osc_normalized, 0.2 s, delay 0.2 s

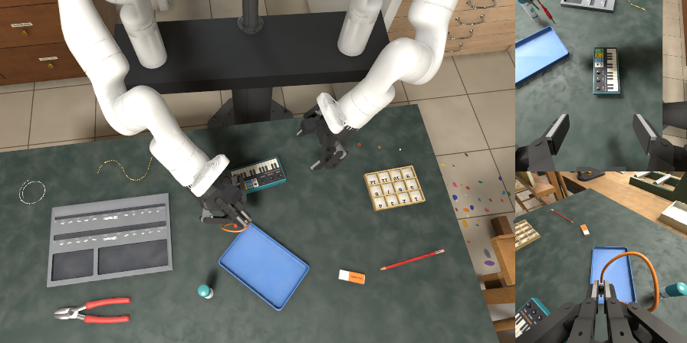R 679 -77 960, 48 54 -70, 76 -65 2, 7. L 518 100 931, 12 -49 -86, -97 -23 0, 85. Camera 889 -64 1744, -37 4 -93, 8 100 1

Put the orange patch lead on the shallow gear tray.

[0.054, 0.022, 0.000, -0.060, 0.016, -0.138, 1.00, -0.001, 0.003, 0.002, 0.000, 0.000, 0.000, -1.00]
